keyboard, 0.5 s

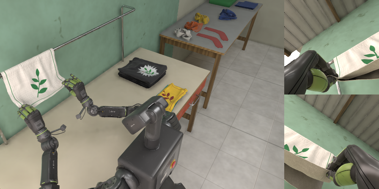R -411 810 1073, -87 -22 45, 20 -98 -10, 0, tips 14 41 124, 22 48 125, 4 48 126, -12 47 122, -28 87 110. L -547 804 865, -76 -22 61, -17 97 14, 0, tips 12 -41 123, 21 -46 124, 4 -50 125, -12 -47 122, -28 -49 109. Base. Camera 1968, 2 63 77, 100 -3 0

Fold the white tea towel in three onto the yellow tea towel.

R> d7 r13 s4 l2 L> d7 r11 s5 k1 l1
